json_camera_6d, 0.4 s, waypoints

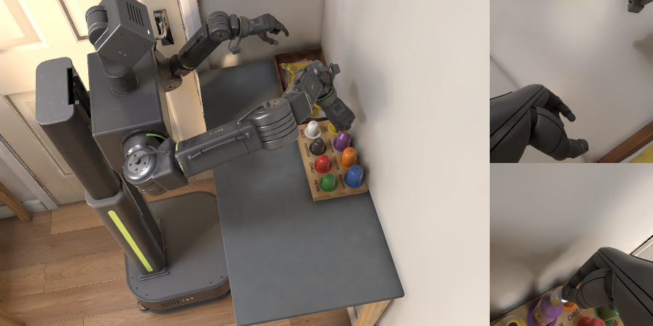R 293 -111 1429, 24 39 89, 64 62 -45, 0, tips 11 38 104, 14 42 105, 6 38 53, -8 36 47, -18 35 43. L 112 -393 1540, 66 29 69, -73 47 49, 17, tips 12 -19 105, 13 -61 106, 5 -36 62, -8 -34 55, -18 -33 50. Base. Camera 1311, -6 -52 -85
{"right": {"position": [0.293, -0.111, 1.429], "rotation": [0.732, -0.674, 0.100, 0.638, 0.625, -0.450], "gripper": 0.000, "thumb": [0.011, 0.038, 0.104], "index": [0.014, 0.042, 0.105], "middle": [0.006, 0.038, 0.053], "ring": [-0.008, 0.036, 0.047], "little": [-0.018, 0.035, 0.043]}, "left": {"position": [0.112, -0.393, 1.540], "rotation": [0.178, 0.834, -0.522, -0.733, 0.466, 0.495], "gripper": 0.017, "thumb": [0.012, -0.019, 0.105], "index": [0.013, -0.061, 0.106], "middle": [0.005, -0.036, 0.062], "ring": [-0.008, -0.034, 0.055], "little": [-0.018, -0.033, 0.050]}, "base": [0.000, 0.000, 0.000]}

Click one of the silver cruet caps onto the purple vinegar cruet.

{"right": {"position": [0.295, -0.103, 1.442], "rotation": [0.731, -0.673, 0.113, 0.643, 0.624, -0.445], "gripper": 0.000, "thumb": [0.016, 0.066, 0.089], "index": [0.020, 0.014, 0.088], "middle": [0.006, 0.037, 0.053], "ring": [-0.009, 0.036, 0.047], "little": [-0.018, 0.035, 0.043]}, "left": {"position": [0.114, -0.392, 1.541], "rotation": [0.179, 0.835, -0.520, -0.736, 0.464, 0.493], "gripper": 0.017, "thumb": [0.012, -0.019, 0.105], "index": [0.012, -0.062, 0.106], "middle": [0.006, -0.036, 0.061], "ring": [-0.009, -0.034, 0.055], "little": [-0.018, -0.033, 0.049]}, "base": [0.000, 0.001, 0.000]}
